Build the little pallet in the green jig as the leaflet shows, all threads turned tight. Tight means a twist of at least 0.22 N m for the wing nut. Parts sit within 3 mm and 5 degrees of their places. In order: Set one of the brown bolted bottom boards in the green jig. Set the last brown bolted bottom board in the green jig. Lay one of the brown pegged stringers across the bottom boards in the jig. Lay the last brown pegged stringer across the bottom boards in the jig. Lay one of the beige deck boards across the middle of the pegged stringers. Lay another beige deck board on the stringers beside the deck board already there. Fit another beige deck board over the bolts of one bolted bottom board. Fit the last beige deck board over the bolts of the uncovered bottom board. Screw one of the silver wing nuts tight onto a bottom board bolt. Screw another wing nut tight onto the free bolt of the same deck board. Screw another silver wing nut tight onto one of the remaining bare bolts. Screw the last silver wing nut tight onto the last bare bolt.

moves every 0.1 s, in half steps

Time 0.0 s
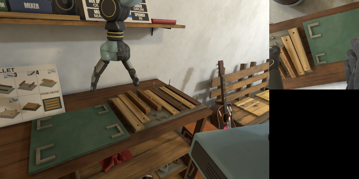C527 R483565388501600499403500477152t500408676i530590678m500590678r470590678e568428349

hold
B504500506
B513500519
B523501533
R496502501 B526501538
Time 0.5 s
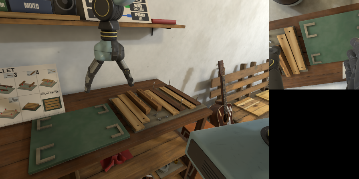C527 R476565386500600499404500471152t500408676i530590678m500590678r470590678e564428352

B521501529
B510500513
R504498501
R504498501
hold
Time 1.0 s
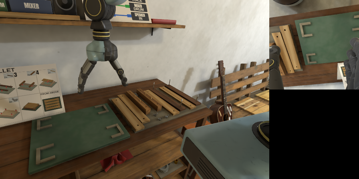C527 R471565385501600499405500467152t500408676i530590678m500590678r470590678e560428355

hold
hold
R500508500e500508500
R500520500e500520500
R500534500e500534500
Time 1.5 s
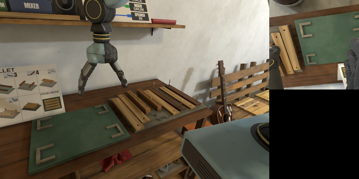C527 R471568385501600499405500467152t500408676i530590678m500590678r470590678e560430355

R500544500e500542500
R502554499e497548503
R500554500e497548503
R500546500e498546501
R500542500e501544497
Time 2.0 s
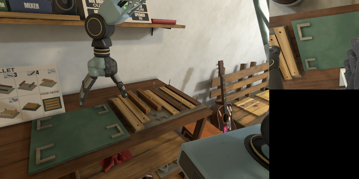C527 R471580385501600499405500467152t500408676i530590678m500590678r470590678e559441355

R502546499e500544500
R500544500e500544500
R500542500e500544500
R500542500e502544499
R502542499e502544499
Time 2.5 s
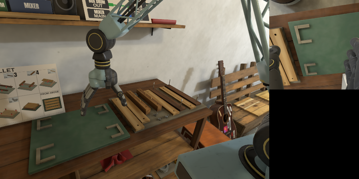C527 R471592385501600499405500467152t500408676i530590678m500590678r470590678e559452355

R500544500e500544500
R500544500e500544500
R500544500e500544500
R500542500e502544499
R502538499e503542497
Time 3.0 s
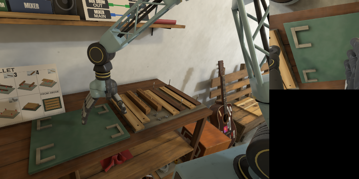C527 R471603385501600499405500467152t500408676i530590678m500590678r470590678e559464355

R500532500e505540496
R500520500e505528496
hold
hold
hold
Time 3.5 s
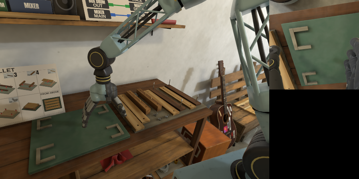C527 R471606385501600499405500467152t500408676i530590678m500590678r470590678e560469355

hold
hold
R508488505t500502500i500498500m500498500r500498500
R518476515t500506500i500494500m500494500r500494500
R541480536t500509500i500491500m500491500r500491500
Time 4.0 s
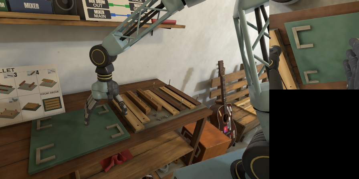C527 R474603387500600499405500467150t500412676i530585679m500585679r470585679e562468354

R563494556t500510500i500490500m500490500r500490500
R581506571t500510499i500490499m500490499r500490499
R586506573500498500500t500508499i500490499m500490499r500490499
R587506575t500507500i500490500m500490500r500490500
R589506576t500506500i500490500m500490500r500490500
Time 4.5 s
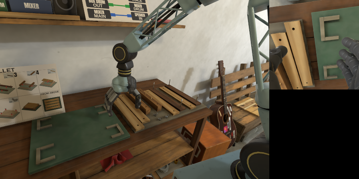C527 R494604405500600499406500466121t500425676i530569678m500569678r470569678e572466355

R590508578t500507500i500489500m500489500r500489500
R587508577t500507499i500489500m500489500r500489500
R587508575500498500500t500508499i500489500m500489500r500489500
R587506575t500509499i500489500m500489500r500489500
R589506576t500509500i500489500m500489500r500489500
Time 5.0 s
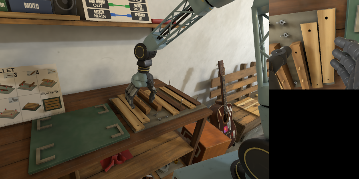C527 R516606424499600499406499466093t500436676i530552678m500552678r470552678e580466359

R587506577t500510500i500489500m500489500r500489500
R587508577502498499500t500510500i500495500m500495500r500495500
R587508577t500510500i500496500m500496500r500496500
R589508576t500510500
R587508575502498499500t500502500
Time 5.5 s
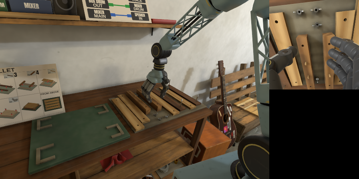C527 R539608444499600499407499465072t500449676i530544678m500544678r470544678e588467366

R587510575t500512499i500492499m500492499r500492499
R587510575500496500500t500502500i500499500m500499500r500499500
R587510577t500501500
R587512577500496500500t500500501
R586512577502496499500t500501500
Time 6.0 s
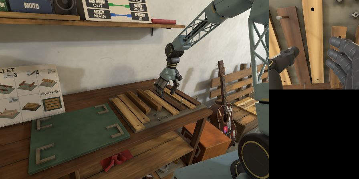C527 R561611463498600499408498461066t500453676i530542678m500542678r470542678e596472377

R586512577502496499500i500501500m500501500r500501500
R585514576502496499500t500501500
R584516578502494499500
R584516578502494499500
R584516578502494499500
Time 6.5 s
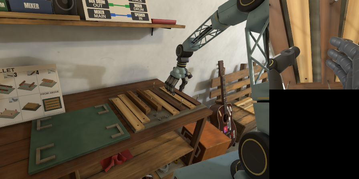C527 R582614483498600499410498457065t500454676i530543678m500543678r470543678e605480389

R585518576500494500500
R583518576500492500500e522542549
R577518572502494499500e507540544
R563516562502494499500e507536538
R544522539e513530529
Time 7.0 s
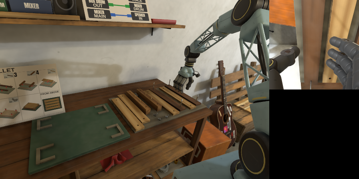C527 R601619500498600498412497452065t500454676i530543678m500543678r470543678e611490401

R525526521502498499500
R505518507
hold
hold
hold
hold
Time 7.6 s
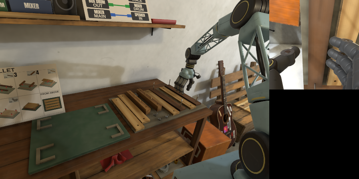C527 R603622502498600499413498452065t500454676i530543678m500543678r470543678e612493404

R495510504
R488520507
R488528507
R493524505t500502500i500498500m500498500r500498500
R504514505t500503500i500499500m500499500r500499500
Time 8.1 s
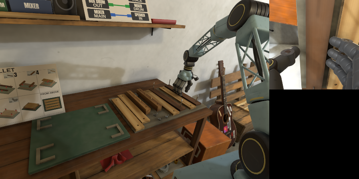C527 R601627503498600499413498452064t500455676i530542678m500542678r470542678e611496406

R508506505t500511498i500495499m500495499r500495499
R508502504t500501500i500499500m500499500r500499500
Rt500503500i500498500m500498500r500498500
R497504499t500497501i500500501m500500501r500500501
R495506498
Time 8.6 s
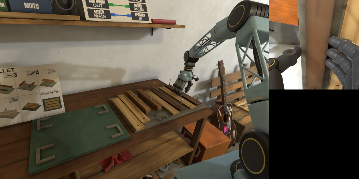C527 R602628504498600499413498452059t500459676i530541678m500541678r470541678e612496407

R495510498
R498510501
R500506500t500499500
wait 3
Ri500501500
R499502498t500502500i500498500m500498500r500498500
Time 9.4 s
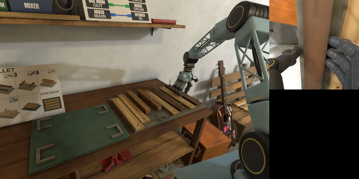C527 R601629504498600499413498452060t500457676i530540678m500541678r470541678e612497407

Rt500505500i500495500m500494500r500494500
Ri500495500
R500502500t500505500i500495500m500494500r500494500
Rt500501500i500494500m500494500r500500499
Rm500499500
Rt500507499i500497499m500496499r500496499
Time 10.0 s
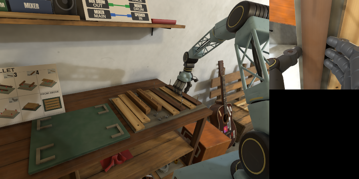C527 R601629503498600499413498452053t500460676i530536679m500536679r470537678e612497407

Rt500520495i500491498m500490497r500489498
Rt500531490i500485496m500484496r500483497
Rt500533488i500482496m500482496r500481496
Rt500534488m500482496
Rt500533488m500482495e487500500
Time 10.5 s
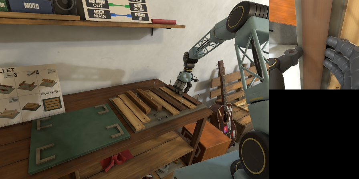C527 R601629504498600499412498452049t500463676i530535678m500535678r470535678e612497407

Re477498500
Re470498500
Re470496500
R497490499
R492472496
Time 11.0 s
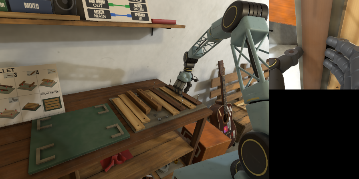C527 R601629503498600499413498452049t500463676i530535678m500535678r470535678e606496407

R474454486
R448442474
R428438465499502498500
R419434459
R417434458500504500500
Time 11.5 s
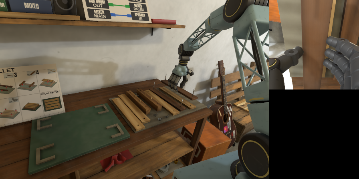C527 R586614496499600499412499453049t500463676i530535678m500535678r470535678e600487398

R416434456
R412442455498506501500
R407452455498510501500
R402464453498516501500
R401472451500518500500e454478461
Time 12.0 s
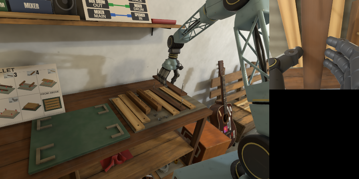C527 R562601484499600499408499461049t500463676i530535678m500535678r470535678e591479387

R399480451500520500500e453482464
R397486450498522501500e455488470
R397492450499524503500
R397496450501526502500
R399500449501528502500
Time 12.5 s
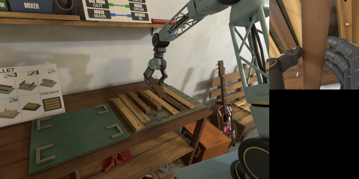C527 R536599471499600500402499481049t500463676i530535678m500535678r470535678e579475378

R399504449498528501500
R399506449498528501500
R397508450500528500500
R397510450501530502500
R399512449501530502500
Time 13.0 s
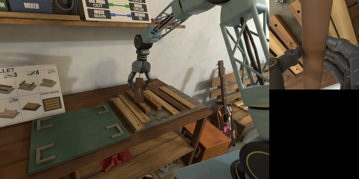C527 R510601459499600500400499508049t500463676i530535678m500535678r470535678e568476374

R399516451499530503500
R397516450499530503500
R399516451501532502500
R399518449500532500500r500481495
R399518449500532500500
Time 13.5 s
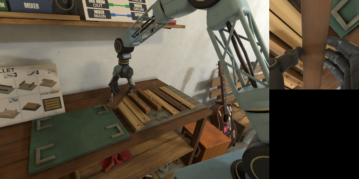C527 R484606446499600500406499535049t500463676i530535678m500535678r470535678e554479371

R399520451501532502500
R399518451501532502500e452524498
R399518449501532502500e465528515
R398518452499532503500e467532520
R399518451499532503500e464534519
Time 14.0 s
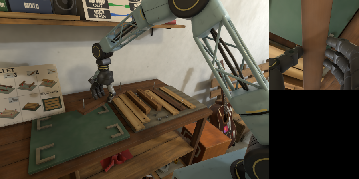C527 R458611434499600501420499560049t500463676i530535678m500535678r470535678e542486371

R399518449501532502500e463538522
R399520449501532502500e463544528
R399518449501532502500e462550531
R399518451499532503500e458554530
R406518453499530503500e458554526
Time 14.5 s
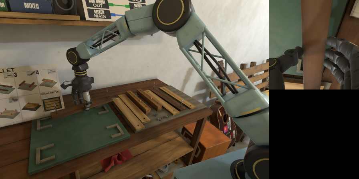C527 R433616421499600501440499580049t500463676i530535678m500535678r470535678e531498378

R415516459501528502500e459554523
R440518471501520502500e472546523
R469524484e485530518
R492520496e496516512
R499508498
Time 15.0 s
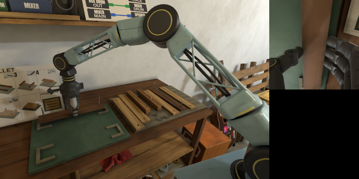C527 R422621416499600501450498587049t500463676i530535678m500535678r470535678e525508382

hold
R503498501500502500500
hold
hold
R506506498505500502500
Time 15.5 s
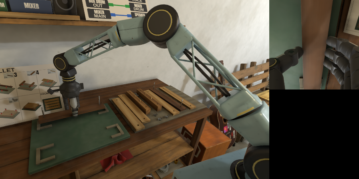C527 R422622416499600502451498587049t500463676i530535678m500535678r470535678e525508382

R509514495510500505500e509484495
R508516493510500503500e508488497
R503512497
R502508499
R502504499
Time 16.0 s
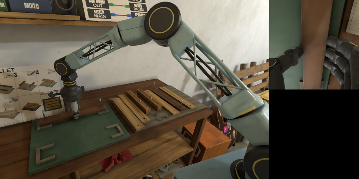C527 R423625415498600507451493587049t500463676i530535678m500535678r470535678e526507382

R503502497
hold
R501502497497500499500
R502502499495500498500
R501504502492500496500
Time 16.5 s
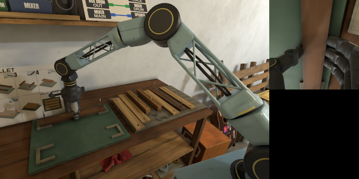C527 R423626415499600505451495587049t500463675i530535678m500535678r470535678e526507382

R499506503492500496500
hold
hold
hold
R501502502t500517496i500491498m500491498r500490498
Rt500499500i500499500m500499500r500499500
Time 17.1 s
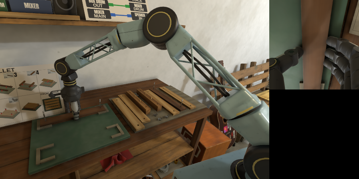C527 R423627415500600502451499587049t500463675i530535678m500535678r470535678e525510384

Ri500501500m500501500r500501500
hold
Rt500499500i500501500m500501500r500501500
hold
Rt500495500i500505500m500504500r500504500
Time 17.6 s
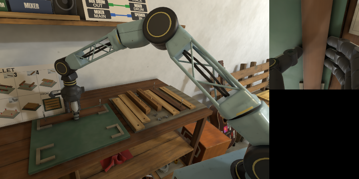C527 R423627415500600502451499587053t500461675i530537678m500538678r470538678e525510384

Rt500494501m500505500r500505500
Rt500493501m500504500r500504500
Ri500501500m500501500r500501500
Rt500494500
hold
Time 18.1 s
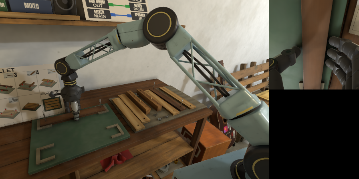C527 R423626415500600502451499587063t500456676i530542678m500541678r470541678e525510384

R504494501
R510478505
R528460518500504500500t500499500
R553454534500508500500t500506499i500497499m500497499r500497499
R577454549500512500500t500501500i500499500m500499500r500499500
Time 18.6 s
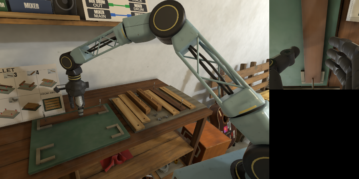C527 R431619420500600502454498589062t500455675i530540678m500540678r470540678e530505384

R589452557500512500500t500501500i500499500m500499500r500499500
R593450558500512500500t500501500i500501500m500501500r500501500
R593450558500512500500e571456508
R595454557499514498500t500502500
R598460558499518498500
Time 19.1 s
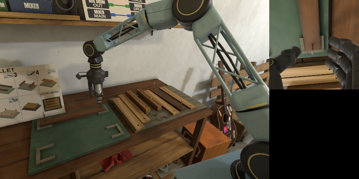C527 R454607435500600502465498593061t500456675i530541678m500541678r470541678e548493385

R601468555499522498500
R604474552500524500500
R608482550500526500500
R609488550500530500500
R611494547499534498500e556474497
